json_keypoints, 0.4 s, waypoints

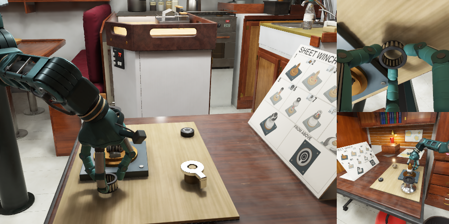R 462 -197 42, 0 0 -100, -82 -57 0, 40, tips 0 -29 152, 25 14 152, -24 14 152. Base. Camera 630 -761 417, -5 93 -36, 100 6 -1
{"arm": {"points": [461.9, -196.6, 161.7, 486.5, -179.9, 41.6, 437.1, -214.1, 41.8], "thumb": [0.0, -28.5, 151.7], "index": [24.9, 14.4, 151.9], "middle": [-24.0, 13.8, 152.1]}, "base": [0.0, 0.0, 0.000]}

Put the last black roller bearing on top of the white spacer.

{"arm": {"points": [460.2, -173.2, 241.8, 478.9, -161.2, 121.8, 441.8, -186.8, 121.9], "thumb": [0.0, -16.3, 147.2], "index": [8.7, 4.8, 144.5], "middle": [-7.9, 4.4, 144.8]}, "base": [-0.5, 0.2, 0.001]}
